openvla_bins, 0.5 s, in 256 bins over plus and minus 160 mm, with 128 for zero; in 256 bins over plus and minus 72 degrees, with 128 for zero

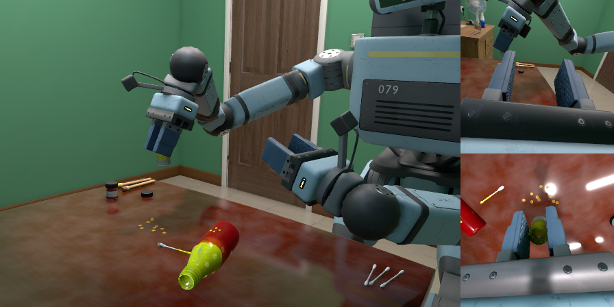R -141 -12 778, -34 94 -6, -66 -19 73, 23. L 88 -7 646, -60 -51 62, 76 -13 64, 50. Camera 326, 3 -97 -22

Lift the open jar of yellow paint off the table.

199 108 93 129 124 127 51 124 126 133 128 128 128 127
